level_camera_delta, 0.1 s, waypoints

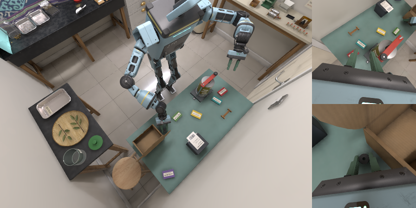R 48 1133 222, 14 75 -64, -98 1 -21, 29. L 536 875 621, -13 76 -63, -98 0 20, 35. Base. Camera 1168, -2 93 37, 100 2 0

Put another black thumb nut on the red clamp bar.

R530450530500489500471 L500500500 B501499500
